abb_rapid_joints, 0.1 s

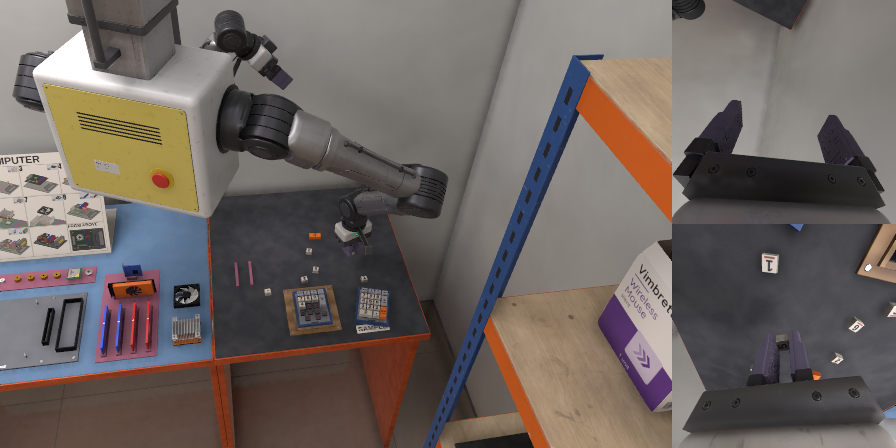R joints 32 60 -87 95 49 -49 5, 324 -381 64, 0 0 -100, -71 70 -1, 15. L joints 45 -5 -45 115 30 -102 17, 456 -118 517, 42 -53 -74, 78 62 -1, 94. Torso joints 589. Base. Camera -838 -524 1298, 71 12 -70, 23 -97 7
T_ROB_R: MoveAbsJ [32.3,59.9,-86.7,95.3,49.3,-48.8,5.2], vmax, fine, tool0;
T_ROB_R: g_MoveTo 15.3;
T_ROB_L: MoveAbsJ [45.2,-4.5,-44.9,114.9,30.3,-102.0,17.3], vmax, fine, tool0;
T_ROB_L: g_MoveTo 94.0;
Set_torso [589.2];
Set_base [0.0,0.0,0.0];

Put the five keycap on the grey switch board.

T_ROB_R: MoveAbsJ [29.8,61.9,-90.8,102.5,40.6,-48.1,-2.7], vmax, fine, tool0;
T_ROB_R: g_MoveTo 10.5;
Set_base [-0.1,0.2,0.0];
